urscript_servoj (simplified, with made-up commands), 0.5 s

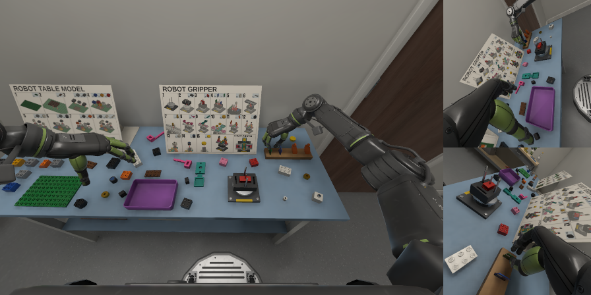R joints 66 36 -62 57 103 -80 -77, 560 -223 887, 0 0 -100, 0 100 0, 12, tips 15 34 124, 23 60 126, 6 61 125, -10 40 66, -21 39 59. L joints 79 96 -71 129 108 -61 -20, 337 304 1039, 0 0 -100, -63 77 0, 96, tips 15 12 123, 21 -106 124, 4 -106 125, -13 -107 122, -28 -104 102. Torso joints 435. Base. Head 0 49. Camera 101 1 1401, 66 0 -75, 0 -100 0
right: servoj([1.1493, 0.6285, -1.0900, 0.9889, 1.7998, -1.3980, -1.3486])
right: rq_move(224)
right: set_thumb([0.015, 0.034, 0.124])
right: set_index([0.023, 0.060, 0.126])
right: set_middle([0.006, 0.061, 0.125])
right: set_ring([-0.010, 0.040, 0.066])
right: set_little([-0.021, 0.039, 0.059])
left: servoj([1.3867, 1.6748, -1.2347, 2.2507, 1.8828, -1.0655, -0.3417])
left: rq_move(0)
left: set_thumb([0.015, 0.012, 0.123])
left: set_index([0.021, -0.106, 0.124])
left: set_middle([0.004, -0.106, 0.125])
left: set_ring([-0.013, -0.107, 0.122])
left: set_little([-0.028, -0.104, 0.102])
set_torso([0.435])
set_base([0.000, 0.000, 0.0000])
set_head([-0.0001, 0.8508])

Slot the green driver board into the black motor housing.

right: servoj([1.1396, 0.6197, -1.0899, 0.9758, 1.7939, -1.3881, -1.3599])
right: rq_move(220)
right: set_thumb([0.015, 0.032, 0.125])
right: set_index([0.024, 0.061, 0.126])
right: set_little([-0.021, 0.039, 0.060])
left: servoj([1.3863, 1.6736, -1.2350, 2.2493, 1.8825, -1.0655, -0.3417])
set_base([0.000, 0.000, 0.0001])
set_head([-0.0017, 0.8499])
